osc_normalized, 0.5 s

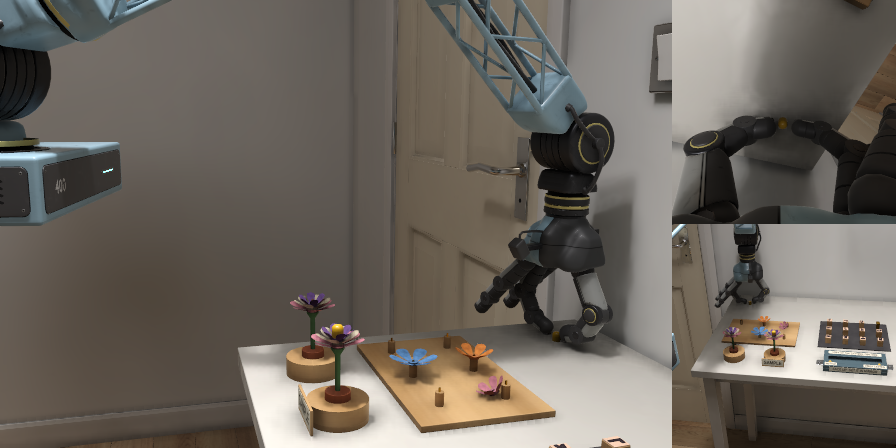R 836 16 9, -1 2 -100, -44 90 2, 18, tips 0 -22 158, 30 125 157, 0 19 161, -30 124 157. Camera 468 -882 329, 5 98 -17, 100 -6 0

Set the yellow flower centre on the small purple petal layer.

[0.000, -0.001, 0.000, 0.000, 0.000, 0.000, 0.97, 0.000, 0.025, -0.003, 0.000, 0.000, 0.000, 0.000, -0.049, -0.004, 0.000, 0.000, 0.000]
